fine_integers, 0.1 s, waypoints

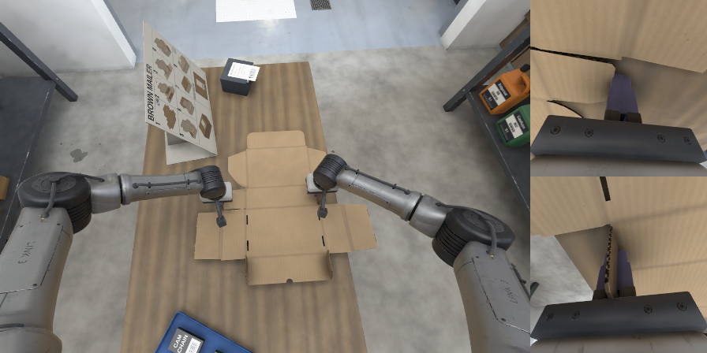R 496 -162 831, 1 0 -100, -12 99 0, 2. L 449 171 813, 0 0 -100, -12 99 0, 0. Base. Head 3 68. Camera 217 3 1618, 38 2 -93, 6 -100 0
49575,-16164,83119,-1839,31244,22,233,44899,17139,81304,1896,-31355,-61,0,0,0,0,580,11833

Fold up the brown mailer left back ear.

49506,-16182,83016,-1833,31312,40,0,44904,16514,81425,1734,-31369,-18,0,41,1,0,579,11831
